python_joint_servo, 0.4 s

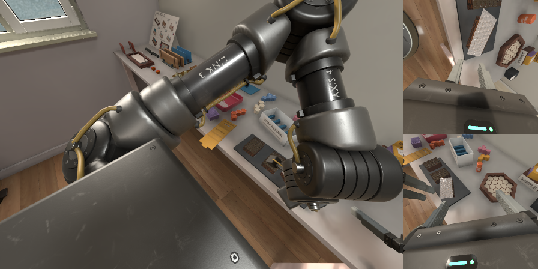R joints 65 51 -53 137 -62 -24 -86, 496 -141 149, 54 63 -56, 83 -50 23, 110. L joints 117 -7 -109 131 -70 -22 118, 420 -12 92, 49 -18 -86, 80 -29 52, 36. Torso joints 677. Base. Camera 100 60 520, 42 51 -75, 77 -64 0
right.servo_j([1.138, 0.889, -0.919, 2.398, -1.081, -0.423, -1.496])
right.gripper.move(0.110)
left.servo_j([2.039, -0.128, -1.906, 2.293, -1.225, -0.381, 2.058])
left.gripper.move(0.036)
torso.move(0.677)
base.move(0.000, 0.000, 0.000)

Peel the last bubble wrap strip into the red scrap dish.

right.servo_j([1.139, 0.890, -0.919, 2.400, -1.081, -0.423, -1.494])
left.servo_j([1.939, -0.125, -1.963, 2.192, -1.201, -0.452, 1.940])
